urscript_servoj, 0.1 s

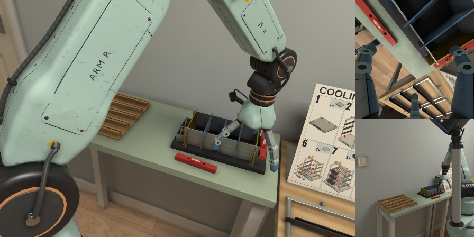R joints 36 24 101 8 46 26, 387 -292 76, 1 -1 -100, 38 -92 1, 142, tips 0 -90 142, 74 43 144, -78 45 142. Torso joints 220. Base. Camera -199 -252 528, 79 22 -57, 32 -94 8
servoj([0.6292, 0.4199, 1.7604, 0.1389, 0.8089, 0.4612])
rq_move(0)
set_thumb([0.000, -0.090, 0.142])
set_index([0.074, 0.043, 0.144])
set_middle([-0.078, 0.045, 0.142])
set_torso([0.220])
set_base([0.000, 0.000, 0.0000])

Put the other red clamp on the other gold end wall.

servoj([0.6090, 0.3742, 1.8211, 0.1330, 0.7987, 0.3265])
set_index([0.079, 0.045, 0.142])
set_middle([-0.079, 0.045, 0.141])
